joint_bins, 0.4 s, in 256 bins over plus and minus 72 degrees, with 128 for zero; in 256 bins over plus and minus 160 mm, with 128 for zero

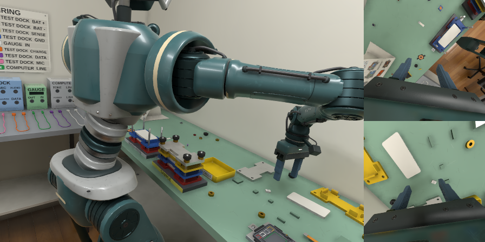R joints 96 68 -117 99 -91 68 144, 434 -382 903, 0 1 -100, -92 39 0, 70. L joints 133 64 -120 111 110 -93 148, 401 310 1129, 1 0 -100, -96 -26 -1, 65. Torso joints 443. Base. Camera -352 -562 1269, 73 62 -29, 67 -74 11

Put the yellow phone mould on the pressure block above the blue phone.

128 128 128 128 128 128 128 163 128 128 128 128 128 128 128 150 128 129 99 134
